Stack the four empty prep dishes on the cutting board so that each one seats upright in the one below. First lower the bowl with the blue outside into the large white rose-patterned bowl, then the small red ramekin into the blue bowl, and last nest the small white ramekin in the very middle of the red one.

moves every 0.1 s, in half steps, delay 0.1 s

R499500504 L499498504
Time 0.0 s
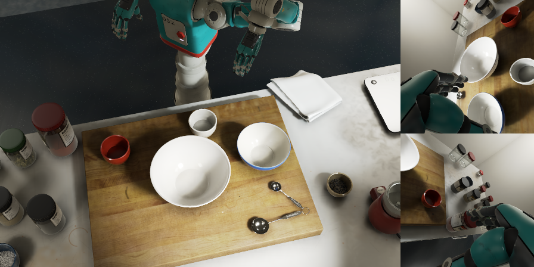C558 R452721470500600500445500416063t510492581i514569582m503570583r492570580l481569568e441712528 L525734451500600500555500584063t510508581i514431582m503430583r492430580l481431568e557736495

R499496506 L499494504
R501484506e501490494 L501482504e500484498
R501466506e501474492 L501468506e502470498
R499454504e505464491 L501454506e500454500
R499446504e515464492 L499444504e497442505
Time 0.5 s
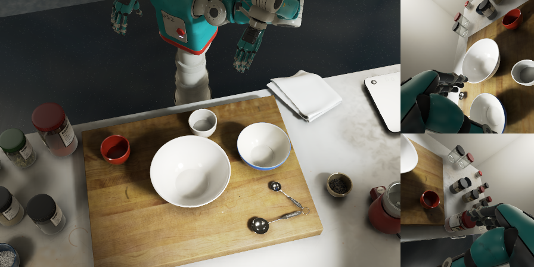C558 R452714470500600500445500416063t510492581i514569582m503570583r492570580l481569568e442707527 L525727452500600500555500584063t510508581i514431582m503430583r492430580l481431568e557729496

R499448504e515462494 L498446502e497444505
R499454504e509462495 L498452502e498452502
R499456504e505462495 L499456504e500456500
R499456504e505462495 L499456504e500456500
R499456504e507462495 L501456504e500454500
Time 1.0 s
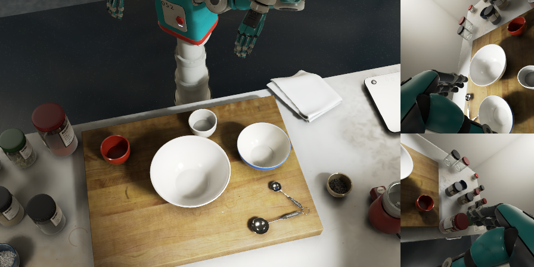C558 R452701470500600500445500416063t510492581i514569582m503570583r492570580l481569568e444696526 L525714452500600500555500584063t510508581i514431582m503430583r492430580l481431568e557716497

R499460504e504462497 L500458502e500456500
R499470504e491462497 L498468502e503466495
R499484504e490478498 L499482504e503484495
R499496504e497496496 L499494504
hold
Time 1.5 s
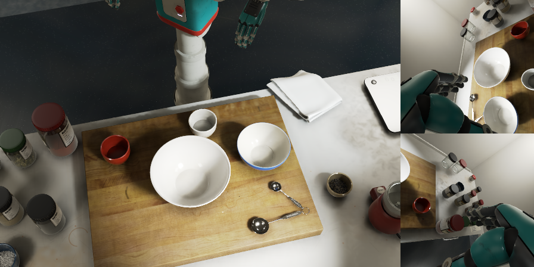C558 R452695470500600500445500416063t510492581i514569582m503570583r492570580l481569568e442688526 L525708451500600500555500584063t510508581i514431582m503430583r492430580l481431568e558709496

hold
hold
hold
L498502502
L495512491500496498500
L492530475499490496500e495516481
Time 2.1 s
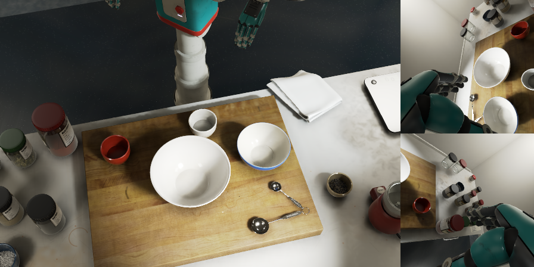C558 R452695470500600500445500416063t510492581i514569582m503570583r492570580l481569568e442688526 L524709450501600500554500584063t510508581i514431582m503430583r492430580l481431568e557709496

L490550459497486496500e496532470
L486568448495482497500e495546464
L483586442491478495500e492556463
L483602442487476496500e491572465
L484612448484474500500
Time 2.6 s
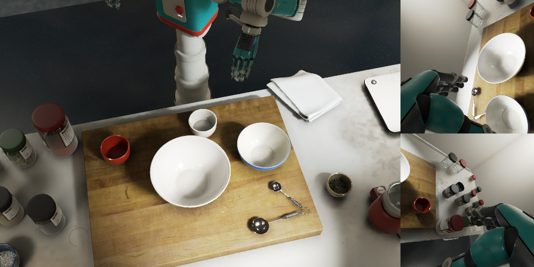C558 R452695470500600500445500416063t510492581i514569582m503570583r492570580l481569568e442688526 L521729435505600495538503592063t510508581i514431582m503430583r492430580l481431568e556723487

L489616457478472503500e495592491
L494614471475470506500e497596509
L504606487471470508500e500596528
L514592502467470511500e503590546
L525578516465470509500e503580560
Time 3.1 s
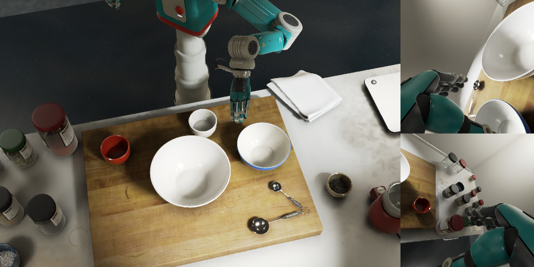C558 R452695470500600500445500416063t510492581i514569582m503570583r492570580l481569568e442688526 L520759427502596473511527596063t510508581i514431582m503430583r492430580l481431568e555749492

L532560527467470507500e505568570
L538544537468472505500e503552572
L541528540470476503500e503538572
L538516539474480500500e502526564
L531508534479484497500e500516553
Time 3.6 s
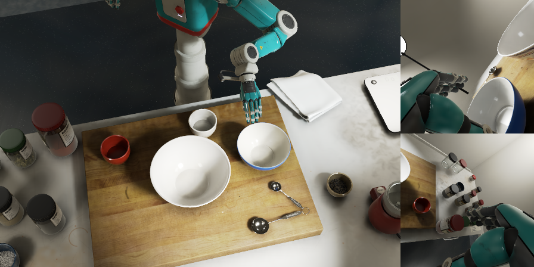C558 R452695470500600500445500416063t510492581i514569582m503570583r492570580l481569568e442689526 L530769435507585448488552584063t510508581i514431582m503430583r492430580l481431568e556762511

L522502527485488496500e497508537
L513500518491492497500e499504522
L505498509
hold
hold
